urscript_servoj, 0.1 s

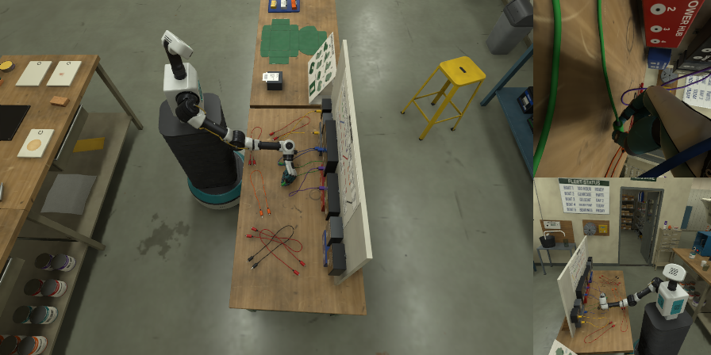R joints 41 10 44 -51 -87 34, 498 -487 25, -61 -46 -64, 60 -80 1, 1, tips 15 36 124, 16 60 125, 7 44 64, -10 41 57, -21 41 52. Torso joints 324. Base. Camera 372 -1251 1562, 1 47 -88, 99 -12 -5
servoj([0.7207, 0.1826, 0.7677, -0.8983, -1.5251, 0.5897])
rq_move(251)
set_thumb([0.015, 0.036, 0.124])
set_index([0.016, 0.060, 0.125])
set_middle([0.007, 0.044, 0.064])
set_ring([-0.010, 0.041, 0.057])
set_little([-0.021, 0.041, 0.052])
set_torso([0.324])
set_base([0.000, 0.000, 0.0000])

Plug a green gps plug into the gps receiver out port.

servoj([0.7018, 0.2043, 0.9142, -0.8891, -1.5588, 0.4681])
rq_move(255)
set_thumb([0.020, 0.069, 0.106])
set_index([0.023, 0.028, 0.107])
set_middle([0.007, 0.045, 0.063])
set_ring([-0.011, 0.042, 0.057])
set_little([-0.021, 0.041, 0.051])
set_base([0.000, 0.000, 0.0002])
